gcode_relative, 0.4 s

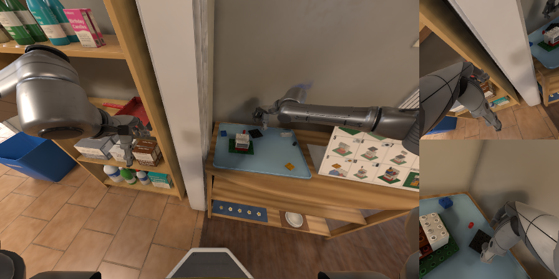R 725 -260 78, -4 10 -99, 94 35 0, 28, tips 14 20 125, 17 80 125, 7 47 80, -11 43 71. L 432 224 230, 0 0 -100, -100 0 0, 104, tips 9 10 133, 25 -112 135, 6 -113 135, -11 -113 131. Base. Camera 136 0 563, 70 0 -71, 0 -100 0

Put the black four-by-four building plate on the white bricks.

T1 G91 G1 X7.0 Y-6.1 Z-14.3 A-0.3 B0.0 C-2.9 S30.6
T1 M100 (thumb) -0.6 -8.4 -2.0
T1 M100 (index) -1.6 10.2 1.0
T1 M100 (middle) 0.0 0.0 1.5
T1 M100 (ring) 0.0 0.0 1.7
